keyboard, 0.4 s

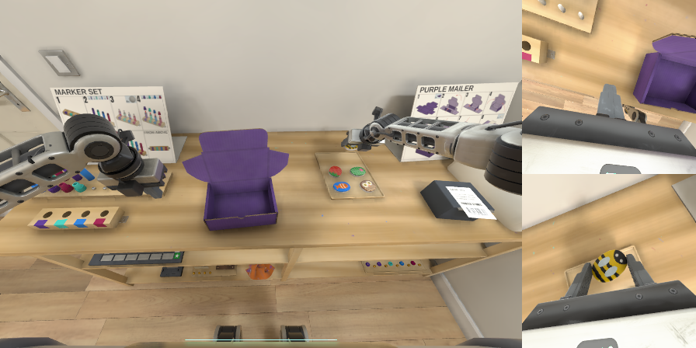R 374 453 561, 7 79 61, 99 0 -11, 61. L -277 380 267, -2 99 17, 99 0 11, 0. Base. Head 0 49. Camera 1341, 0 75 66, 100 0 0

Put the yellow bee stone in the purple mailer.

R> a72 r19 s77 k11 q3 j1 x10
